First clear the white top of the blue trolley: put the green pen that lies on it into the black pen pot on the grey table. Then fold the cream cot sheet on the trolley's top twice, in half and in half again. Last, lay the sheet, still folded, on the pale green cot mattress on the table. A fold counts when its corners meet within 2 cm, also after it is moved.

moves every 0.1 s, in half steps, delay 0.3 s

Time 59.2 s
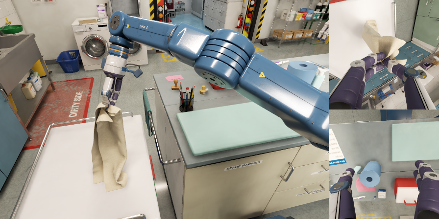C537 R685564464500600500402500479126t500425646i512574647m488574647e703504379 L452586375471588462498460408000t500506646i512494647m488494646e530540338

L501552540521492505500
L502552539519492506500
L502554537519492506500
L502552537520492505500
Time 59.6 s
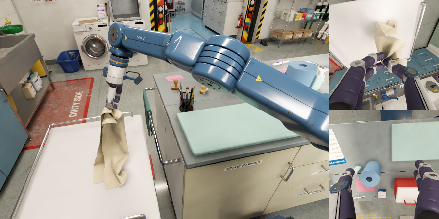C537 R685564464500600500402500479126t500425646i512574647m488574647e703504379 L450597385470593477503477403000t500506646i512494647m488494646e529542339

L500552536520492505500
L500550536520492505500
L502550537520492505500
L502552537520494505500
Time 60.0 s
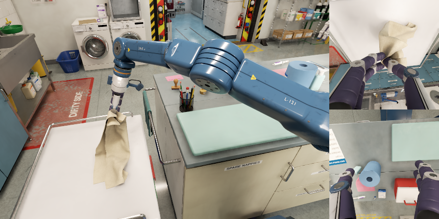C537 R685564464500600500402500479126t500425646i512574647m488574647e703504379 L448608396467594488510490401000t500506646i512494647m488494646e528545344

L501552534521498507500
L501552534521500507500
L503552535518502508500
L503552535515502511500
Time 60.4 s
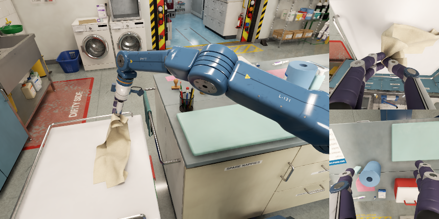C537 R685564464500600500402500479126t500425646i512574647m488574647e703504379 L447620408465593499515505401000t500506646i512494647m488494646e528550350

L503552535513502513500
L503554535515502511500
L503552535517502512500
L502550532518502515500
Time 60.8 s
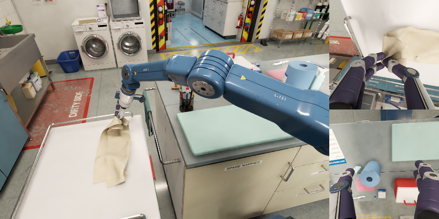C537 R685564464500600500402500479126t500425646i512574647m488574647e703504379 L445634420457590512512519403000t500506646i512494647m488495646e529557357

L503546528518504517500
L505538523516504516500
L508520507
L511502493
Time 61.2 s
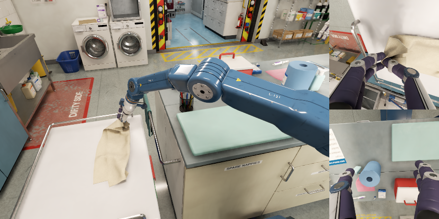C537 R685564464500600500402500479126t500425646i512574647m488574647e703504379 L443645429451584522509530405000t500506646i512494647m488495646e530563362

hold
hold
hold
L507496485501498503500t500475484m500517491
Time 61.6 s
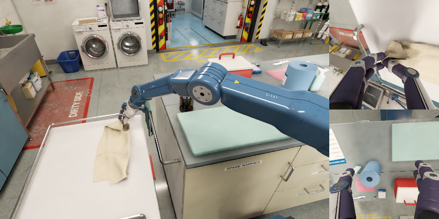C537 R685564464500600500402500479126t500425646i512574647m488574647e703504379 L443650434447580527505536407000t500506646i512494647m488495646e531567366

L506498487503500503500t500484490i500512492m500509494
L508498488506500502500t500503497i500496497m500494499
L509498486506500502500t500517500i500484499m500484501
L511498487504500501500t500520501i500482500m500482502
